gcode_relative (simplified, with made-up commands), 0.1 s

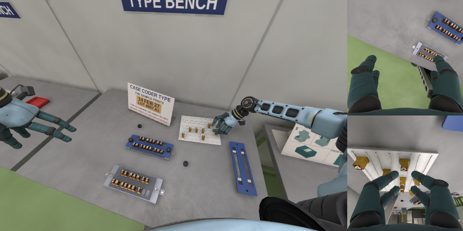R 484 -326 67, 11 48 -87, -97 23 0, 24, tips 19 -20 131, 19 20 131, -19 20 131, -19 -20 131. L 383 340 317, 0 0 -100, 0 -100 0, 112, tips 19 66 131, 19 -66 131, -19 -66 131, -19 66 131. Base. Camera 131 -14 620, 66 -11 -74, -17 -99 0

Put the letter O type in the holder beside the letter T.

T1 G91 G1 X0.8 Y0.6 Z-5.0 A0.0 B0.0 C0.0 S24.7
